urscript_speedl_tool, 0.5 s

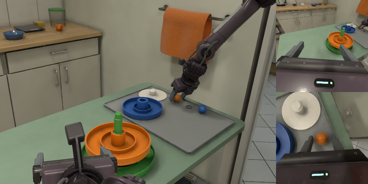R 199 541 1143, -23 87 45, 89 0 46, 54. L -115 346 445, -30 29 91, 95 5 30, 110. Base. Camera 573, 2 42 91, 100 -4 0

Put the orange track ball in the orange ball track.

speedl(in_tool([-0.002, -0.001, 0.005, 0.00, 0.00, 0.00]), a=5) # right
rq_move(197) # right
speedl(in_tool([0.000, 0.000, 0.000, 0.00, 0.00, 0.00]), a=5) # left
rq_move(0) # left
set_base([0.000, 0.000, 0.000])
